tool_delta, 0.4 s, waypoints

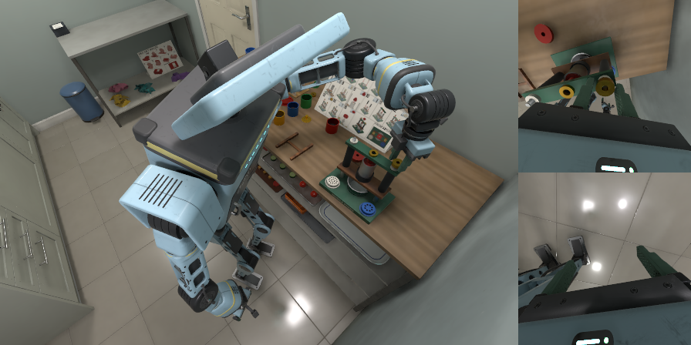R -177 1323 188, 0 100 0, -40 0 -92, 110. L 376 607 469, 0 100 -1, 20 -1 -98, 38. Base. Camera 1716, -6 80 60, 100 8 0

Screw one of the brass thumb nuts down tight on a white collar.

R500500500 L500500500501500399500 B500500500
